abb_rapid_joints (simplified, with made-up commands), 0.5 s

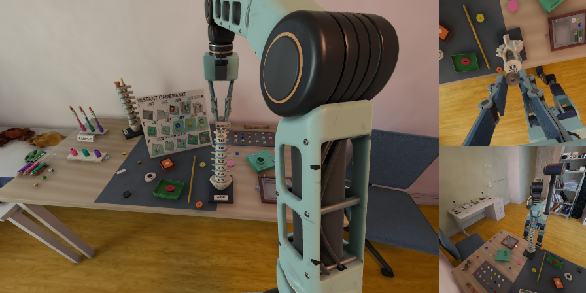R joints -10 21 6 67 -2 92 17, 525 118 420, 0 -1 -100, -4 -100 1, 23. Torso joints 441. Base. Camera 6 133 702, 77 -2 -63, -2 -100 0
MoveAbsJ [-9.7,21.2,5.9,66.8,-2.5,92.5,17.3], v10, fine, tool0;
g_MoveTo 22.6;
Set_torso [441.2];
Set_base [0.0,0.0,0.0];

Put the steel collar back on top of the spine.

MoveAbsJ [-9.4,20.4,5.8,73.8,-2.4,86.2,17.3], v80, fine, tool0;
g_MoveTo 18.4;
